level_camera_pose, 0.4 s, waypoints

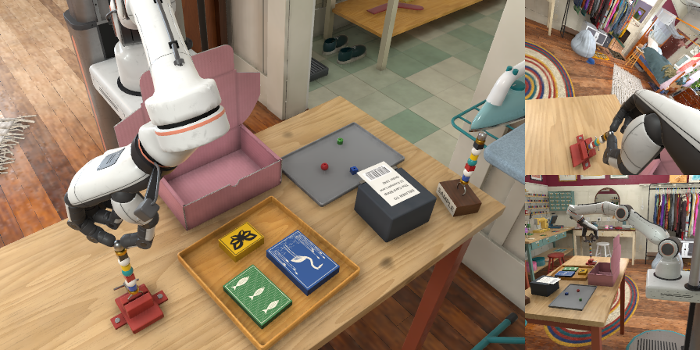R -226 598 480, -1 100 0, -97 -1 23, 0, tips 23 50 155, 26 80 157, 9 62 108, -14 58 96, -31 56 86. Base. Camera 782, 0 68 73, 100 0 0
R443650370499600500403499523000t500500500i500500500m500500500r500500500l500500500 B500500500

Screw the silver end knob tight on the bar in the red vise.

R443650370500600500403500523008t497495499i504505499m500500499
